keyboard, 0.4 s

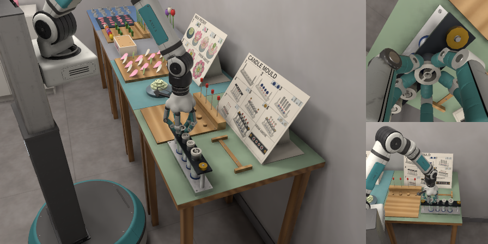R -11 678 959, 0 100 0, 100 0 10, 29, tips 0 -21 146, 22 -7 147, 13 19 146, -14 19 146, -21 -7 147. Camera 799, 0 56 83, 100 0 0

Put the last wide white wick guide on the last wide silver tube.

> thumb 0 -9 4 index 13 -6 6 middle 8 11 6 ring -9 10 6 little -13 -3 6
